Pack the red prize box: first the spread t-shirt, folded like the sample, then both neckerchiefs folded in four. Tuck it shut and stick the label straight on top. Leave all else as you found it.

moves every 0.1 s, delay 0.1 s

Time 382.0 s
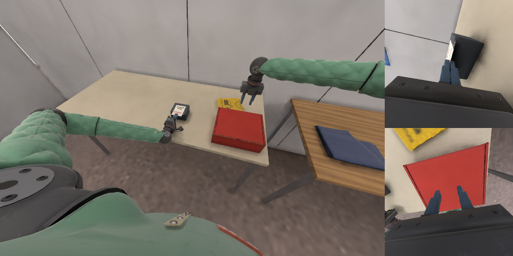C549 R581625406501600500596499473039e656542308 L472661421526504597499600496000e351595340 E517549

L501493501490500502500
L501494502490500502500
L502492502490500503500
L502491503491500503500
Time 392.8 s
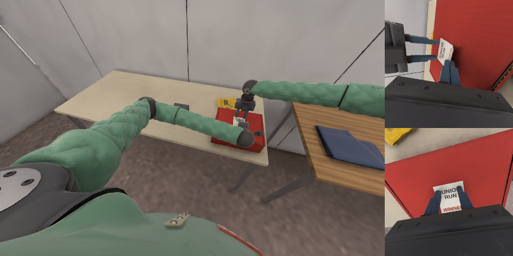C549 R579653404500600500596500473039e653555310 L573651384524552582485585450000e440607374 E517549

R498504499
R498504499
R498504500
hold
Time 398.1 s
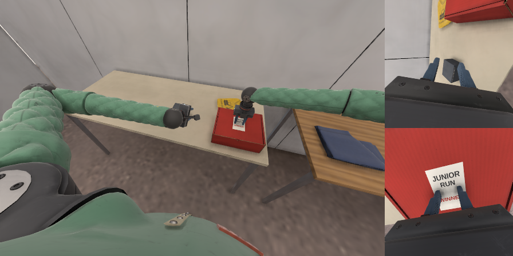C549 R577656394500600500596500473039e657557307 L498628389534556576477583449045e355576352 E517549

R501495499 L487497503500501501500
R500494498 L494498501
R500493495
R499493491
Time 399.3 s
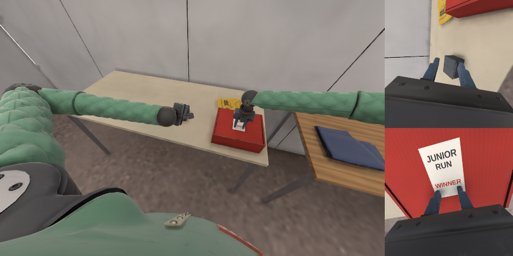C549 R574656385500600500596500473039e660556304 L491628391535556575476583449045e349573346 E517549

R500503498e496506504
Re496503505
R501500499
hold
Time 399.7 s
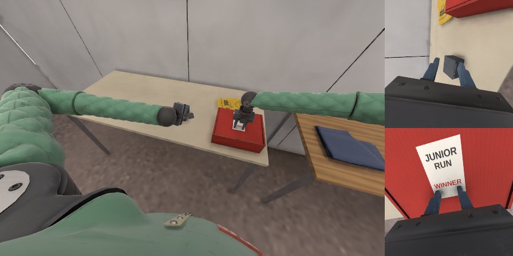C549 R574657385500600500596500473039e660556304 L491628391535556575476583449045e349572346 E517549

hold
hold
hold
hold
R500499499
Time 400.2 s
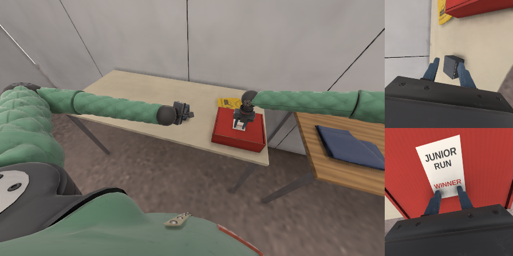C549 R574655385500600500596500473039e660555304 L491626391535556575476583449045e348572346 E517549

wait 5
R502499498 L502498498
R503499498 L503498498
hold
hold
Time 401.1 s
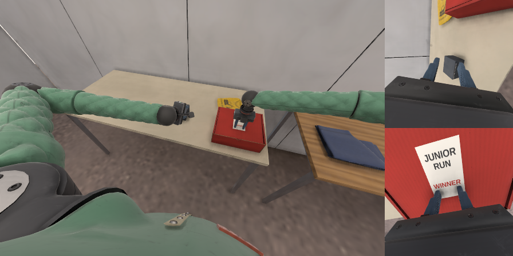C549 R574655385500600500596500473039e661555304 L492626391535556575476583449045e349572346 E517549

hold
R500499499
R500500499
hold
R501500498
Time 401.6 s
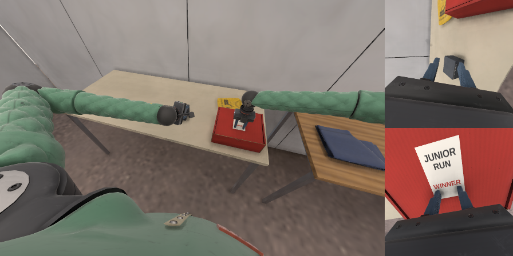C549 R574656385500600500596500473039e661555304 L492626391535556575476583449045e349572346 E517549

hold
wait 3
R501501499
hold
hold
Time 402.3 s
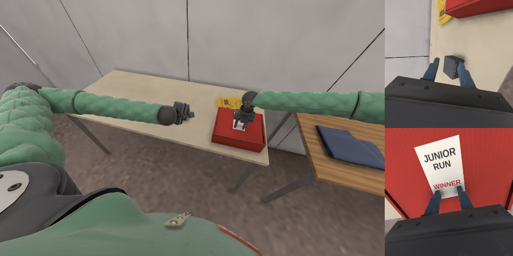C549 R574656385500600500596500473039e661555304 L492626391535556575476583449045e349572347 E517549

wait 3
R501494498
R501487498
R500478499501500500500
R500472498502500500500
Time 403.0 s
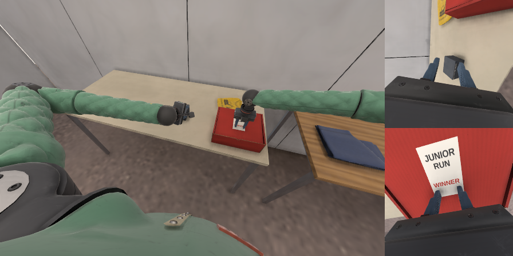C549 R574653385500600500596500473039e661554303 L492626391535556575476583449045e349572346 E517549

R500470497503500499500e502486498
R501469497504500499500e500484499
R501469497504500499500
R502471497504500499500
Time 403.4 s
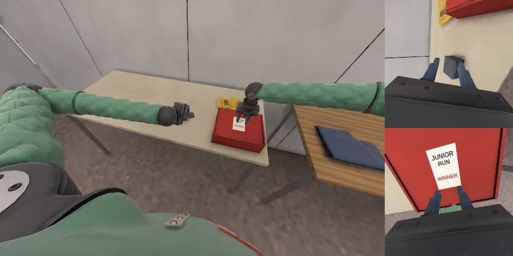C549 R574640384501600505596500473039e663547301 L492626391535556575476583449045e349571347 E517549

R501474498504500499500
R501484497
R500492498501500500500
hold
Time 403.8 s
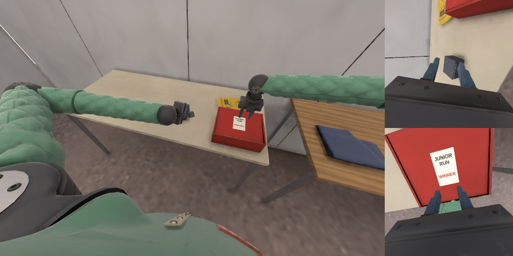C549 R575631384503600509596500473039e665542298 L492625391535556575476583449045e349572347 E517549

R501499499
hold
R501498498500500500540 L500498498500500500540
R504495494500500500540 L499497498500500500540
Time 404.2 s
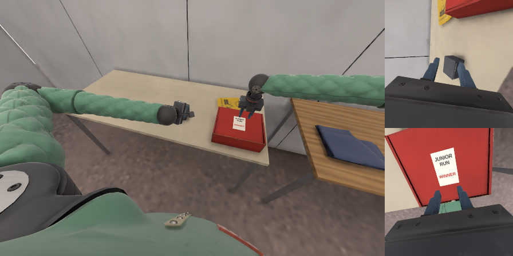C549 R575631384503600510596500473039e665542298 L492626391535556575476583449045e349572346 E517549

R508490490501500500540 L498496499500500500540
R514484483502500499540e510494486 L496493499500500500540
R518481478501500499538e514492480 L494491498500500500535
R520478476501500500500e515490476 L493491499
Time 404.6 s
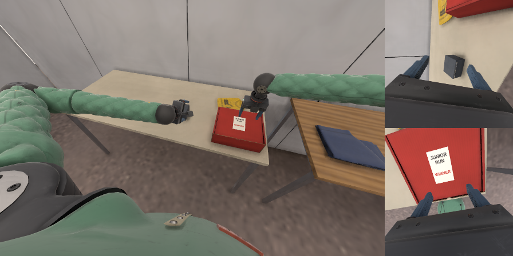C549 R578627380503599511596500473081e668540293 L490625391535557575476582449093e348571345 E517549

R519479477502500500500 L493492499
R519479478 L493491500
R519479478501500499500 L494492500
R515484482 L495493500
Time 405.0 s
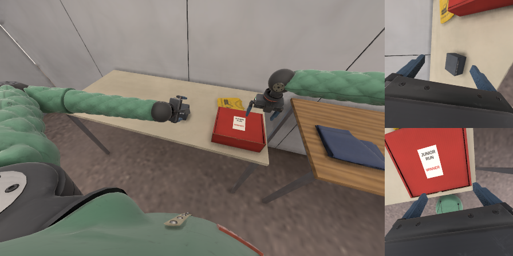C549 R586618370504599513596500473110e676536280 L487621391535557575476582449110e344568343 E517549

R510489488501500500500 L496495500
R505494493
R502497497
hold
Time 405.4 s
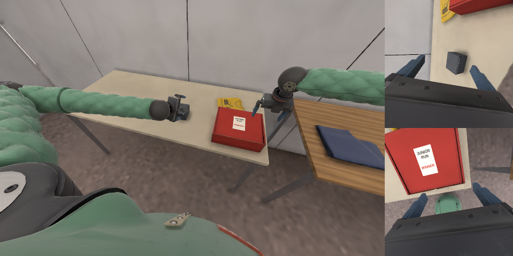C549 R591613365504599515596500473110e680534273 L485619392535557575476582449110e342567341 E517549

hold
L500498498
hold
hold
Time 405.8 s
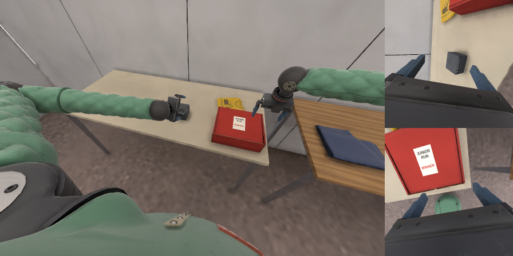C549 R591613365504599515596500473110e680534272 L485620392535557575476582448110e342567341 E517549

hold
hold
hold
hold
